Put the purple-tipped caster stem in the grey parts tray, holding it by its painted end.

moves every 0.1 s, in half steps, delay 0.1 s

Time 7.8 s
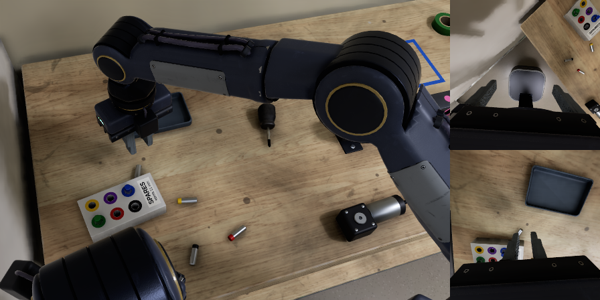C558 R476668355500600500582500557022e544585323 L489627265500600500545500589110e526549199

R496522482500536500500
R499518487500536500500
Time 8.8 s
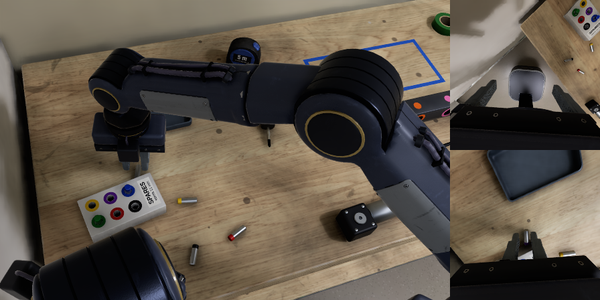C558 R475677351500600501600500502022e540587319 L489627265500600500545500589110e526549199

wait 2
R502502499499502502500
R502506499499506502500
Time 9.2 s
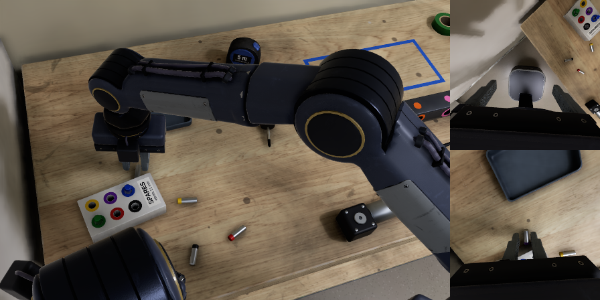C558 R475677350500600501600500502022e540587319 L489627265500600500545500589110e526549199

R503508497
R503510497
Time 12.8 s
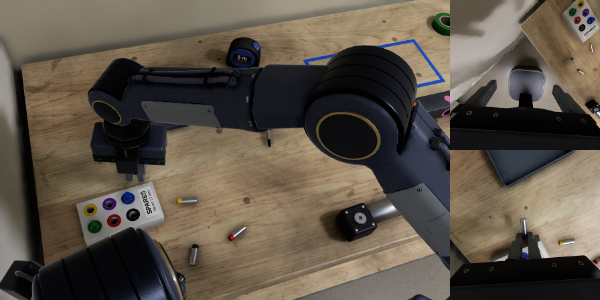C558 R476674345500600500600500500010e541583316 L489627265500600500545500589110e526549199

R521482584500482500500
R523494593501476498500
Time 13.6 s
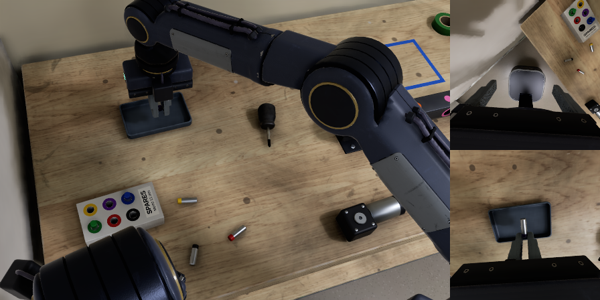C558 R484673379500600500595500531010e545595332 L489627266500600500545500589110e526549199

R503510503500492500500
R501502498
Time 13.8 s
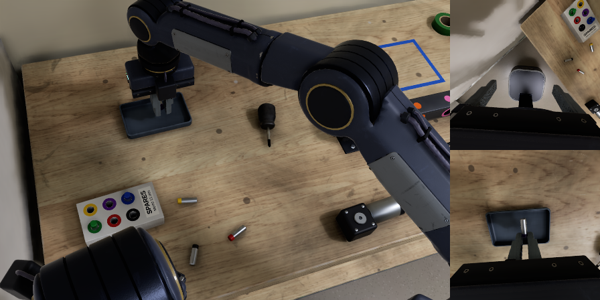C558 R484675380500600500593500536010e545597334 L489627265500600500545500589110e526549199

hold
hold
hold
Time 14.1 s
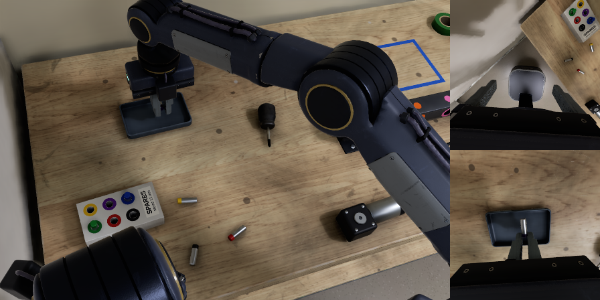C558 R484675380500600500593500536010e545598334 L489627265500600500545500589110e526549199

hold
hold
R501498496
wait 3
R501508498
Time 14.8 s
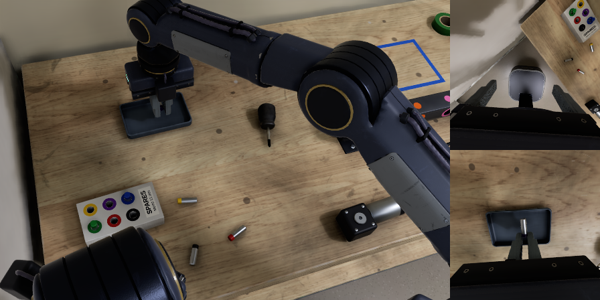C558 R484675380500600500593500536010e545597334 L489627265500600500545500589110e526549199

R501518498
R502524499
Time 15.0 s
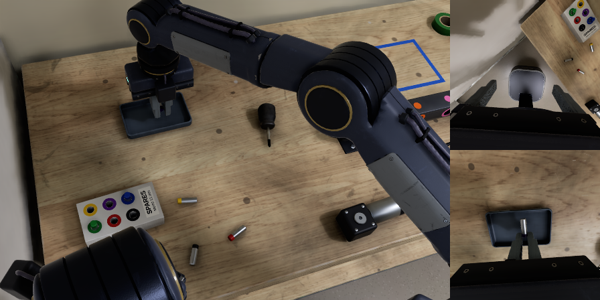C558 R484676380500600500593500536010e545598334 L489627265500600500545500589110e526549199

R502520499
R503514497
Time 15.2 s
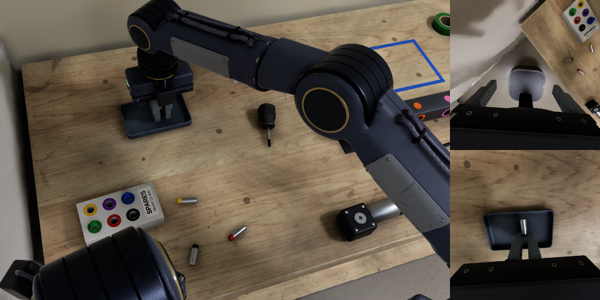C558 R484679380500600500593500536010e545599334 L489627265500600500545500589110e526549199

R502508499
R502502499
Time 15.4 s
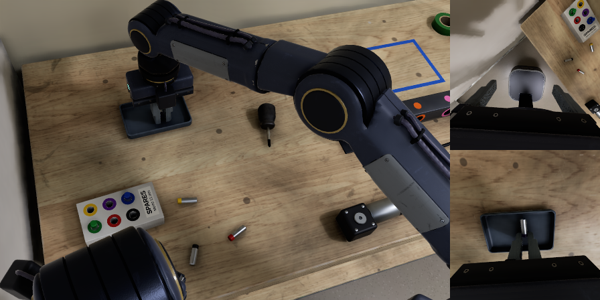C558 R484681380500600500593500536010e544600334 L489627265500600500545500589110e526549199

hold
hold
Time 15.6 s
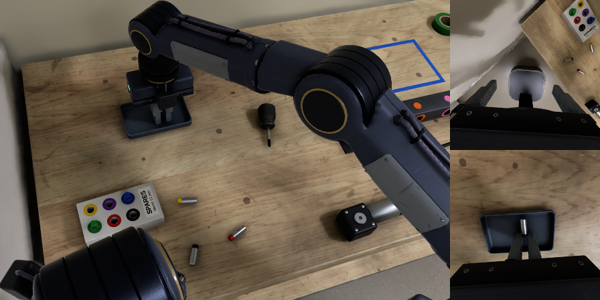C558 R484681380500600500593500536010e544600334 L489627265500600500545500589110e526549199

R501500498500500500514
hold
hold
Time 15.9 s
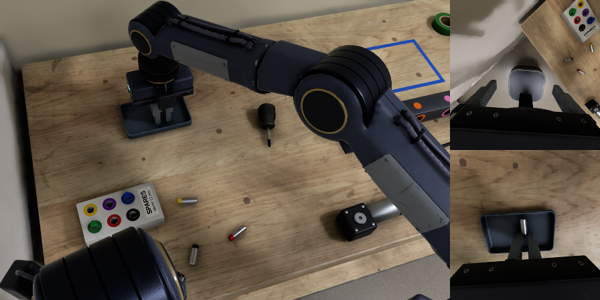C558 R484681380500600500593500536010e544600334 L489627265500600500545500589110e526549199

hold
hold
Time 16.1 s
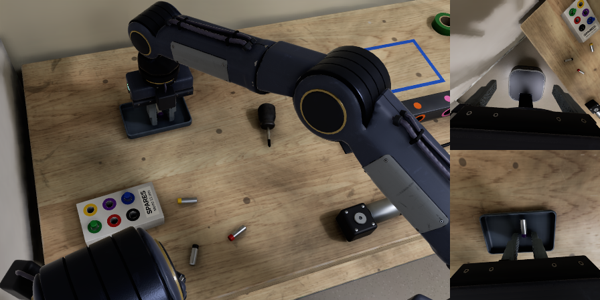C558 R484681380500600500593500536024e544600334 L489627265500600500545500589110e526549199

hold
R503486497
R503468497
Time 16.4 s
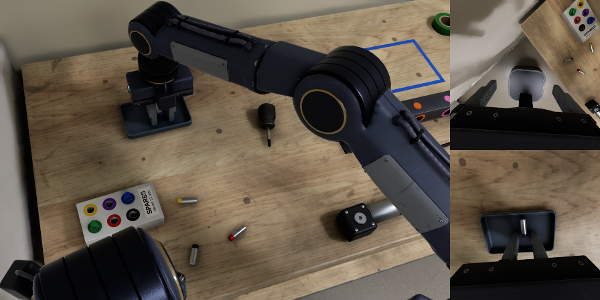C558 R484681380500600500593500536024e544600334 L489627265500600500545500589110e526549199

R503440497
R503410497
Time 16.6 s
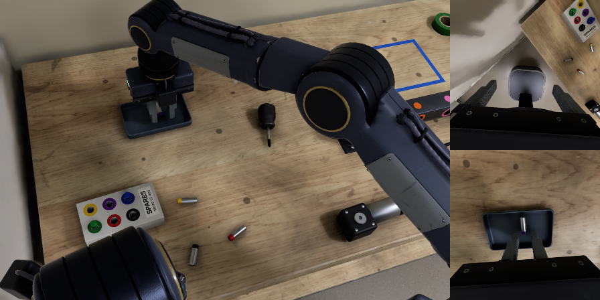C558 R484677380500600500593500536024e545599334 L489627265500600500545500589110e526549199

R505396495
R505402495
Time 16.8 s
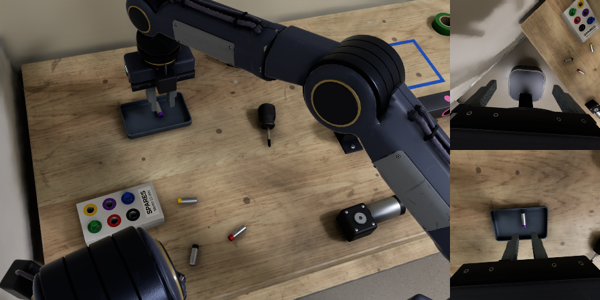C558 R484667380500600500593500536024e546595333 L489627265500600500545500589110e526549199

R503428495
R503466495
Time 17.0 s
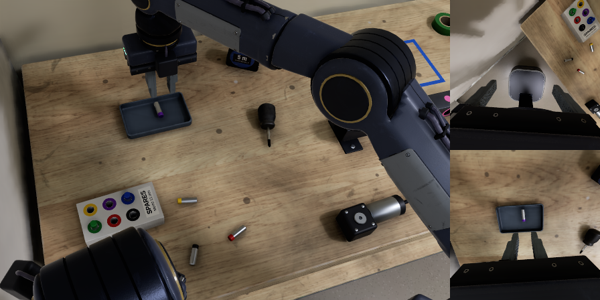C558 R485657380500600500593500536024e547591332 L489627265500600500545500589110e526549199

hold
R502500499
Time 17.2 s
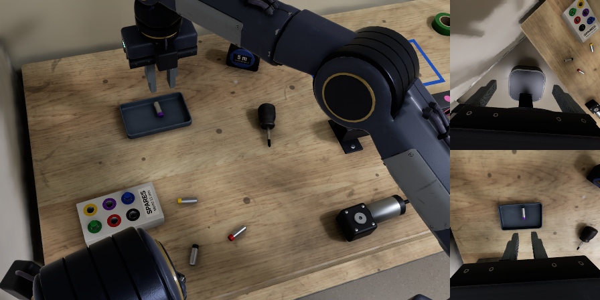C558 R485655379500600500593500536024e547590331 L489627265500600500545500589110e526549199

hold
hold
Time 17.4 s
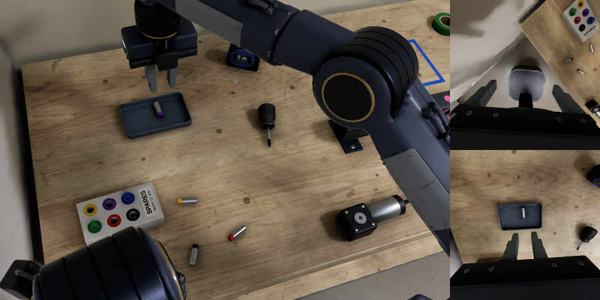C558 R485655379500600500593500536024e547590331 L489627265500600500545500589110e526549199

hold
hold
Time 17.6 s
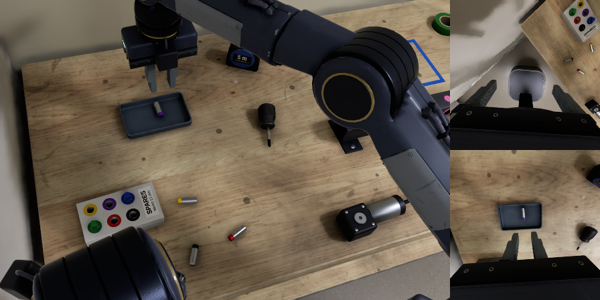C558 R485655379500600500593500536024e547590332 L489627265500600500545500589110e526549199

hold
hold
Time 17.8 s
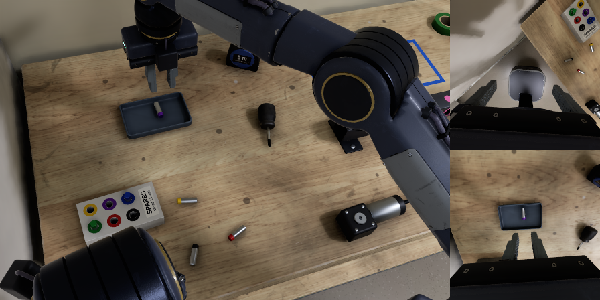C558 R485655379500600500593500536024e547590332 L489627265500600500545500589110e526549199

hold
hold
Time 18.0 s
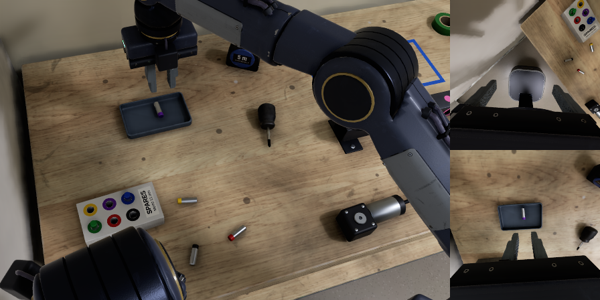C558 R485655379500600500593500536024e547590332 L489627265500600500545500589110e526549199

done
